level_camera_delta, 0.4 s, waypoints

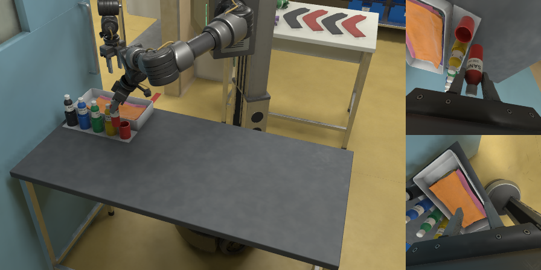R -381 940 1724, 0 100 0, 62 0 79, 46. L -341 960 1436, -50 86 9, -17 0 -98, 34. Base. Camera 1142, 1 61 80, 100 -1 0

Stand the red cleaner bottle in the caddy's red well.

L520512536500500500497 B500500500
